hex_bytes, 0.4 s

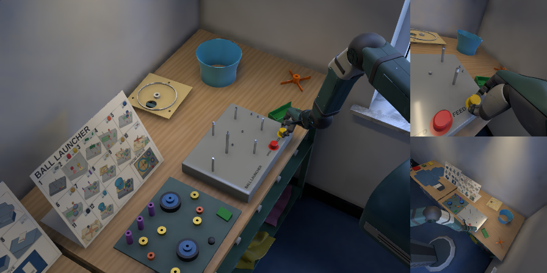R 286 1336 1254, -32 95 2, -2 -3 100, 9, tips 16 31 124, 15 64 125, 7 45 62. Base. Camera 2249, 0 74 68, 100 0 0

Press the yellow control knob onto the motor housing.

7EF800833800800800FFF800800800800800800800800800800800800
